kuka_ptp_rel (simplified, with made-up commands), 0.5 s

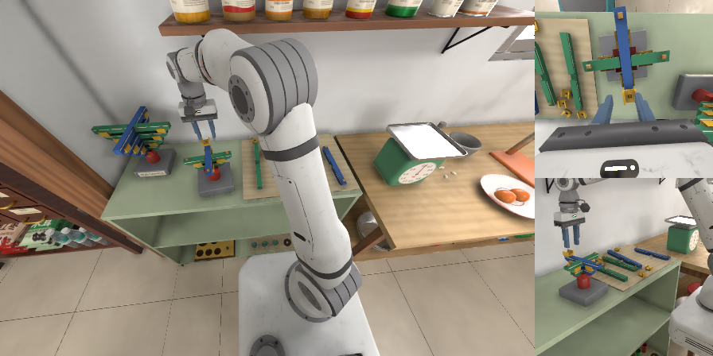R joints -32 26 81 0 72 26, 548 305 200, 0 0 -100, -10 100 0, 39. Torso joints 385. Base. Camera -1 142 610, 62 -7 -78, -11 -99 0

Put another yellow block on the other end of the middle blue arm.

PTP_REL {A1 6.48, A2 -14.10, A3 18.29, A4 -0.01, A5 -4.58, A6 9.37}
GRIP(54.0)
